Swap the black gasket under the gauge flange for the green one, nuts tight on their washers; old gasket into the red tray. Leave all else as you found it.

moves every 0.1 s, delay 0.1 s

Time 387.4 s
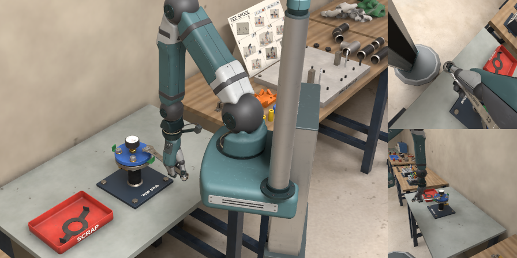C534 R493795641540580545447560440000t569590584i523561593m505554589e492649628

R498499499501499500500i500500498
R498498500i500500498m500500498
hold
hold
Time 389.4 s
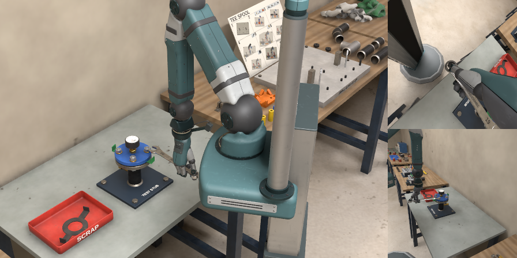C534 R500792640533580550456560434000t567594580i523561592m505554589e497646629

R492488516500472500500
R491499517500471500500
R492507514500476500500
R494509510500483500500
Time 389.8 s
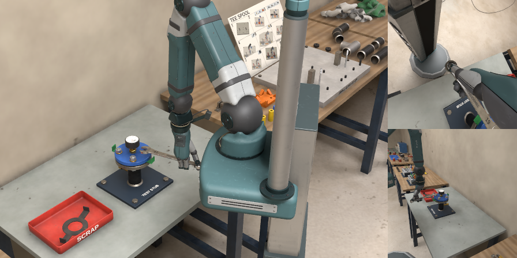C534 R497789647513580559483560422000t567594580i523561592m505554589e500643627

R497506505
R499502502500497500500
hold
hold
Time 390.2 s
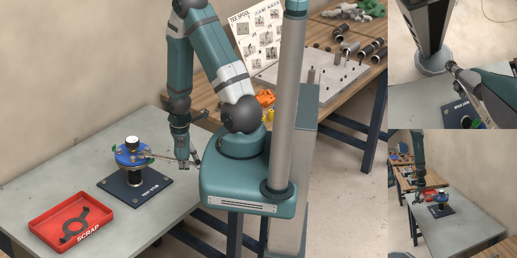C534 R495791649506580560492560420000t567594580i523561592m505554589e499645629

hold
hold
hold
R501499500
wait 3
R496506499500501500500
R492512498500502500500
R488510499
